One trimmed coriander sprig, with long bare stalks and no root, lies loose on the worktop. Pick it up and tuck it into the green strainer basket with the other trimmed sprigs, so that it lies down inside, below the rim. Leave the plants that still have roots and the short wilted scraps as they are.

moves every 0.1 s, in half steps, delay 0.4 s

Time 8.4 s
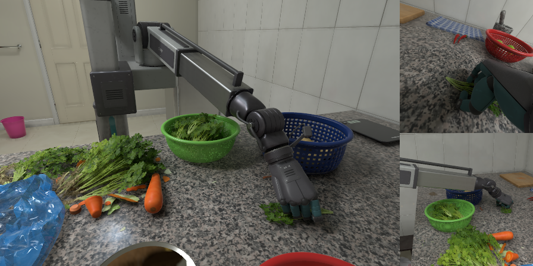C523 R561595354536593501505500400005t518528603i518564604m507532577r492529571l484530561e526543403

R482428522495504497500m500501502l500500503
R467416533500508500500t500502500r500501500
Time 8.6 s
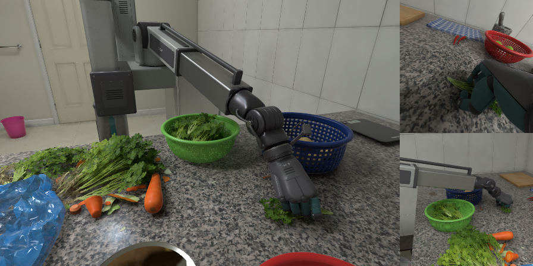C523 R560593355536593501505499400005t518528603i518564605m507532576r492529570l484530560e525541404

R458412543505514503500i501497498m500500502
R448416553509520505500t500503499i501496498
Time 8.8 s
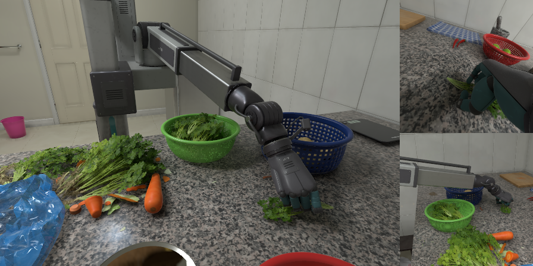C523 R560588355537593499505497400005t517528603i518563604m507533576r492529569l483531560e524536406

R443422557511524507500
R437430562511528507500
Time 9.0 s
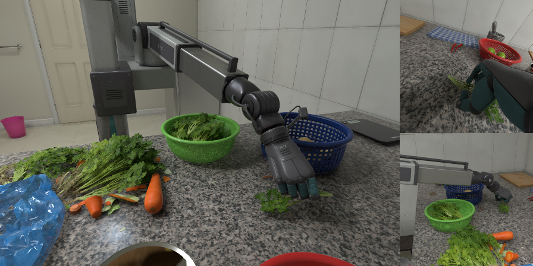C523 R557580357538592497503496400005t518528604i518563605m507533577r492529570l483531562e521529410

R435438566509530508500
R432446569509530508500i501495498m500500499
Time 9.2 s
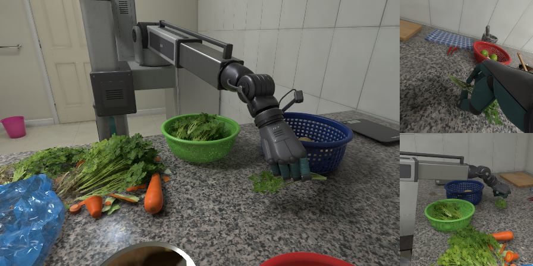C523 R552571362537593497497498400004t518529604i518563605m507533578r492530570l483531562e518520415

R427450569509532511500m500500498r500500498l501500500
R424458572509534511500
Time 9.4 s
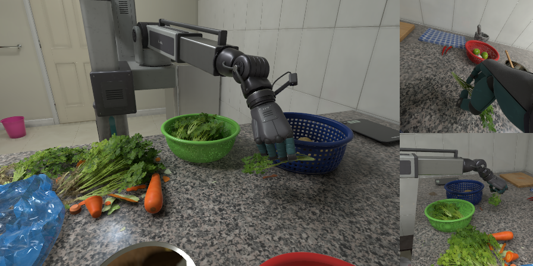C523 R544561370534594497484503401003t518530604i519563605m507533578r492530570l483531562e515512422

R424462575506536511500r499499497l501500499
R424472575504536512500
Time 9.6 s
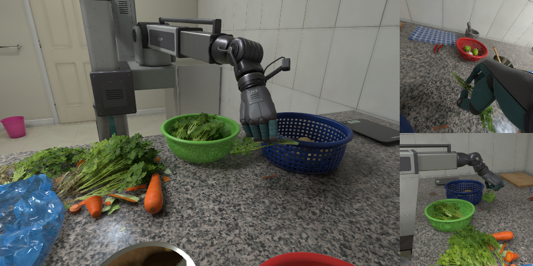C523 R536555377532595496473505404003t518530604i519563605m507533578r492530570l483531562e512506429

R424480575505538513500
R425494573505538513500
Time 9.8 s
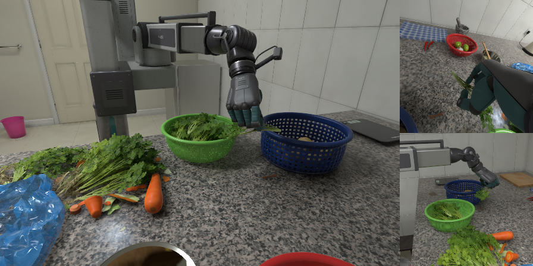C523 R528550384528596495462506408003t518530604i519562605m507533577r492530570l483531562e509501436

R429504571504536515500
R435514563504532515500
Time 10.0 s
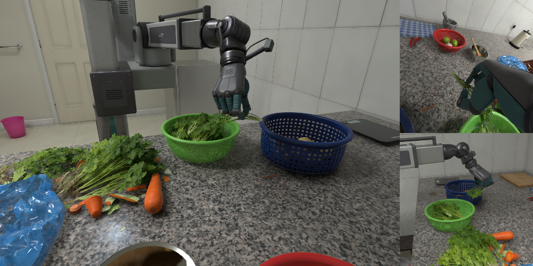C523 R522548390525597493453506412002t518530604i519562605m507533576r492530569l483531561e506498443

R445522553505526513500
R460528539507518512500
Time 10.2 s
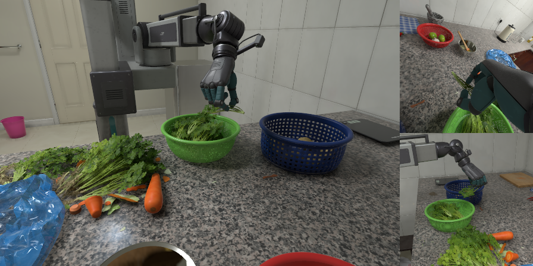C523 R513546397520598492441505420002t518530604i519562605m507533576r492529568l483530561e503497450

R472528529506512511500
R487518515i500496498
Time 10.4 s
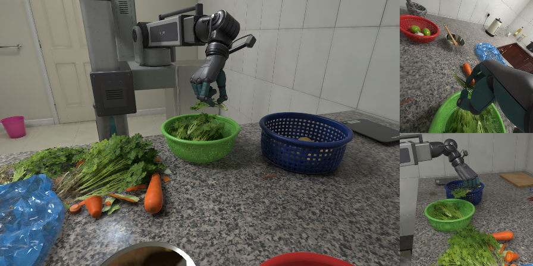C523 R506547405514599490431503428002t518530604i519562605m507533576r492529568l483530561e501498455

R497506505i500497498r500501500l501501502
Rt499500500m500500501
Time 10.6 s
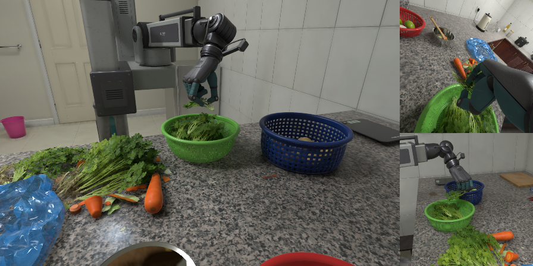C523 R499550411508599492424501435002t518530604i519562605m507533576r492529568l483530561e500501457

hold
Ri501496498l501500502
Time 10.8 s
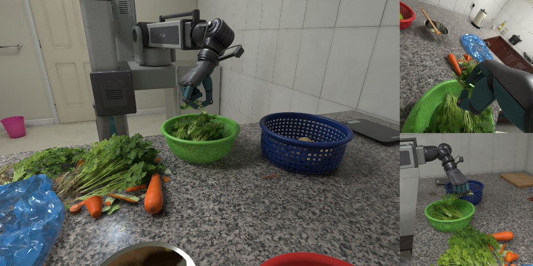C523 R497552412506600492423500437002t518530604i519562605m507533576r492529568l483530561e500503458

hold
hold
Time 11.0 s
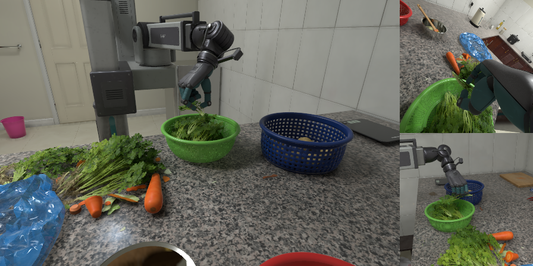C523 R497553412506600493423500437002t518530604i518562605m507533576r492530569l483531562e500503458

R502500503
hold
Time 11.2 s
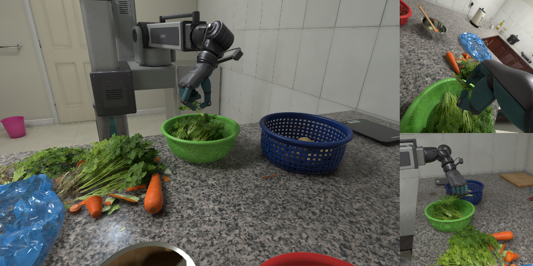C523 R497553412506600493423500437003t518530604i518562605m507533577r492530570l483531562e500503458

hold
hold
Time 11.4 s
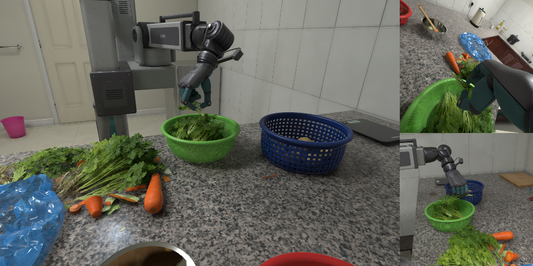C523 R497553412506600493423500436003t518529604i519562605m507533577r492530570l483531563e500503458

R497516502
R494536505
R492556506
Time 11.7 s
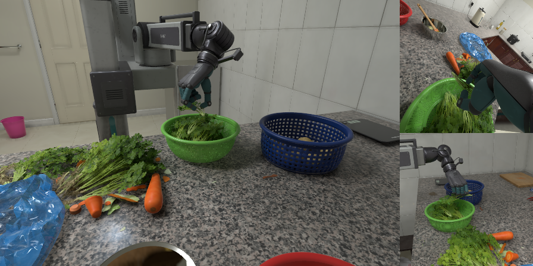C523 R497553413506600493423500437003t518529604i519562605m507533577r492530570l483531563e500503458

R492568506
R495568504
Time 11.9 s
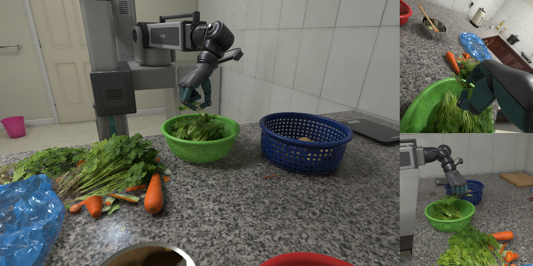C523 R497554413505600493423500437003t518529604i519562605m507533577r492530570l483531563e500504458

R497558502
R498546501
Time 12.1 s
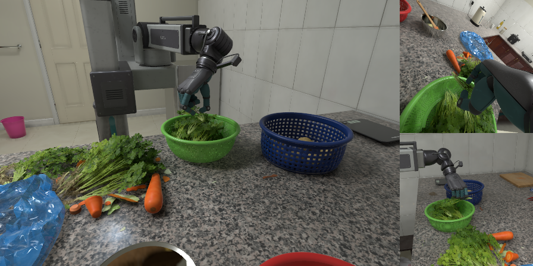C523 R495562413506600493423500436003t518529604i519562605m507533577r492530570l483531563e499508459

R500536503
R501526502t500501499i500497498m500501501r500499500
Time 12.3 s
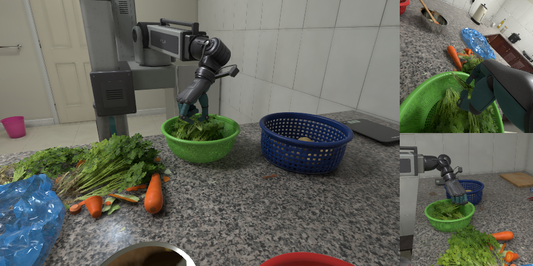C523 R495568413505600493423500436003t518529604i519562605m507533577r492530570l483531563e498515459

R501516502
R501508502t500501500i500499500m499500500r500500499l500500501
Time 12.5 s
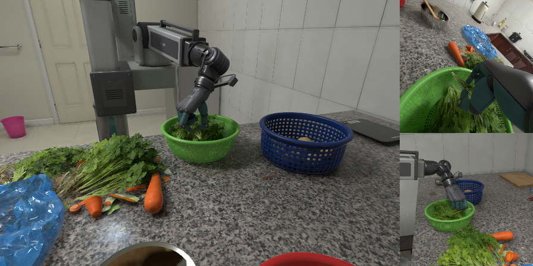C523 R494574414505600493423500436003t518529604i519562605m507533577r492530570l483531563e498519459

Rt500499500i501500500m500499499r500501499l500500499
Ri501501500
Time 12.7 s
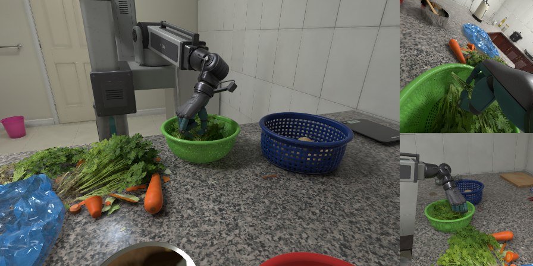C523 R495576414506600493423500436003t518529604i518562605m507533578r492530570l483531563e498521459

Rt500498500i500501500
Rt500498500i500502500
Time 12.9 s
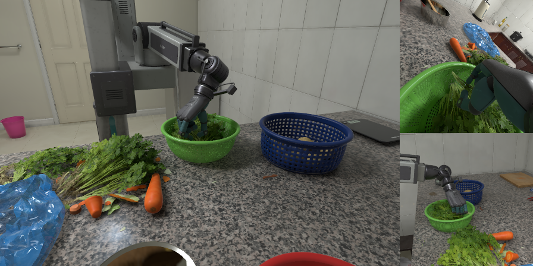C523 R494577414506600493423500436003t518530604i518562605m507534578r492530571l483531563e498522459

Rt499496500i499503500l500500501
Rt498492502i498508501m500501503r500500502l500501502
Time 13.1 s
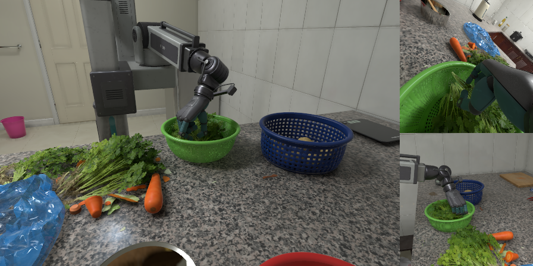C523 R494577414506600493423500436004t518529604i519562605m507533577r492530570l482531562e498522459

Rt497489503i498510501m500502506r499501503l500501504
Rt498490502i499509500m499503508l500502504
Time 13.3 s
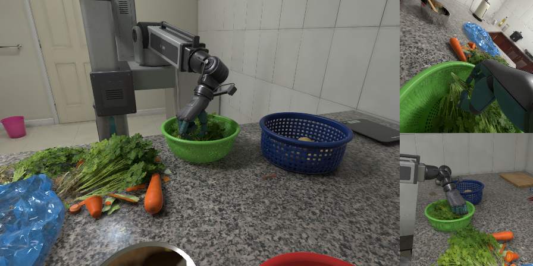C523 R494577414506600493423500436006t518528604i519564605m507533577r492530570l482531562e498522459

Rt498493500r499501503l500501502
Rt500496499m500502504r500500502l500501502
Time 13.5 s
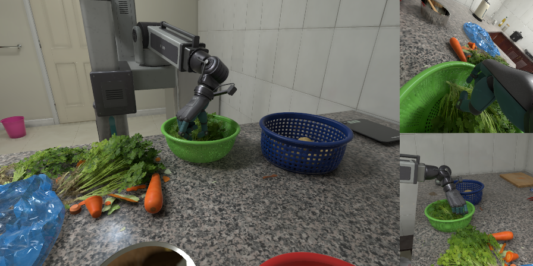C523 R494577414506600493423500436010t517525605i518566605m507533577r492531570l482531562e498522459

Rm500501502r500500502l500501502
Rt500499499r500500502
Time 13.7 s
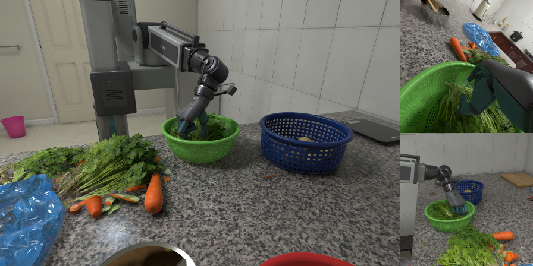C523 R494577414506600493423500436021t516518607i517573606m507534582r491531573l482532565e498522459

Rt500500498m500500501l500500502
Rr500500502
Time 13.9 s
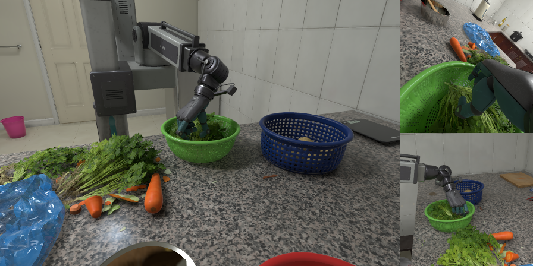C523 R494577414506600493423500436025t515516607i517575605m506536585r491532575l482532566e498522459

Rt501500498
Rt501501499l501500503
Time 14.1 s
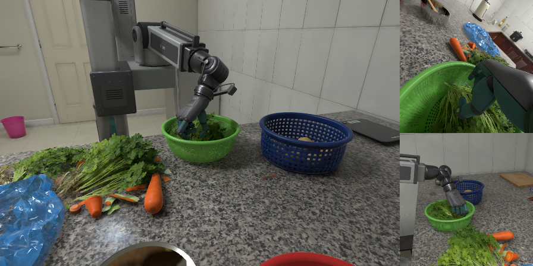C523 R494577414506600493423500436025t515515607i517575605m506536586r491532576l482533567e498522459

R501492502t501501499
R501478502l500500501
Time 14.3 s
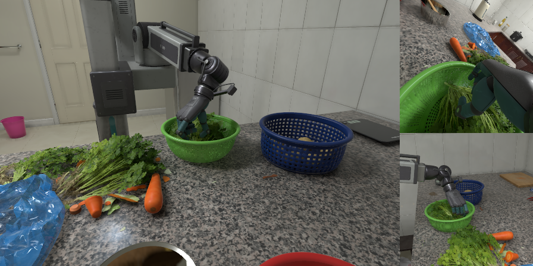C523 R494577414506600493423500436024t515517607i517575605m506536587r491532577l481533568e498522459

R504460502t500501500l500500501
R505446503i499501500
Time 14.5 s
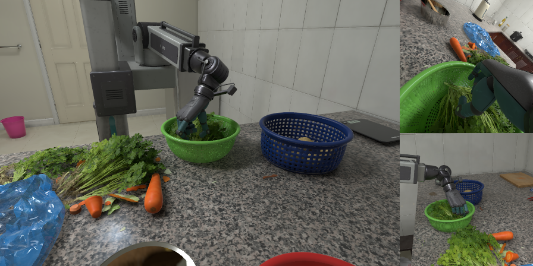C523 R495577414506600493423500436023t516518606i517575605m506536587r491532578l482532569e498522459

R511430504t499496501i499505501
R516416508t498492506i498508507
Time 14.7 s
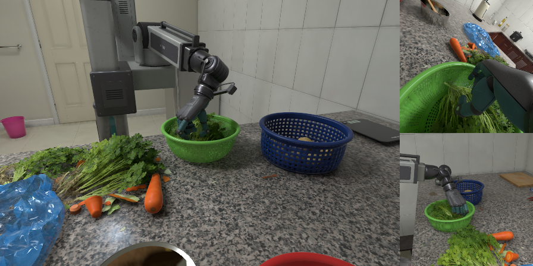C523 R495575414506600493423500436022t517519606i517575605m506536587r491532578l482532570e498521459

R526408510t499492507i499507508
R537404514i499505506
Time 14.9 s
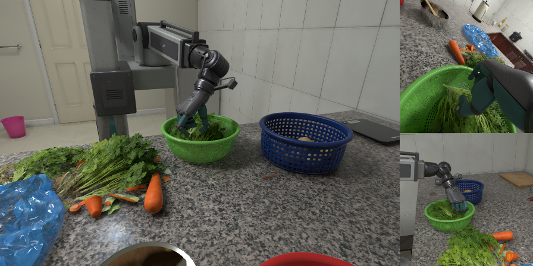C523 R495568414506600493423500437022t516519606i517576605m506536587r491532578l482532570e498516459

R548406519
R557412521i500501501
